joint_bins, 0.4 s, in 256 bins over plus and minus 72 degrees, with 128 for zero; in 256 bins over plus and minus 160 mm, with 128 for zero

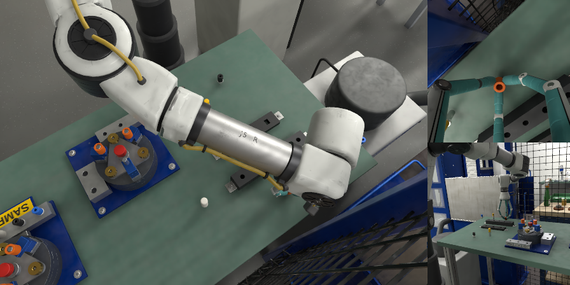R joints 68 41 -79 52 -101 77 17, 647 -340 29, 0 0 -100, -99 11 0, 14, tips 0 -12 199, 12 7 199, -13 7 199. Torso joints 483. Base. Camera 593 -598 742, -21 35 -91, 86 51 -1

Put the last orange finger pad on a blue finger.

128 150 129 160 130 133 138 0 128 128 128 128 128 128 128 128 128 128 128 128 128
